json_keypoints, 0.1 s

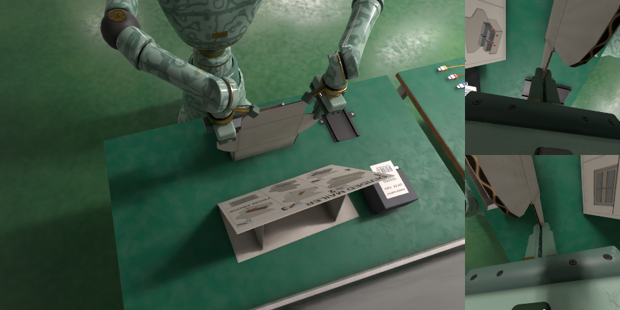R 594 -110 984, 1 3 -100, 100 3 1, 2. L 584 193 980, 1 -4 -100, -100 -4 -1, 2. Base. Camera 989 -214 1737, -40 14 -90, 28 96 3
{"right": {"points": [591.9, -113.4, 1103.9, 582.4, -109.9, 983.8, 604.7, -109.2, 984.1]}, "left": {"points": [582.6, 197.6, 1099.9, 573.1, 192.8, 979.9, 595.4, 193.7, 980.2]}, "base": [0.0, 0.0, 0.000]}

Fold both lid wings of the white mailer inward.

{"right": {"points": [587.2, -113.4, 1103.3, 577.4, -109.0, 983.2, 600.9, -110.3, 983.5]}, "left": {"points": [577.8, 197.3, 1099.3, 568.2, 191.5, 979.3, 591.5, 194.7, 979.5]}, "base": [0.1, 0.0, 0.000]}
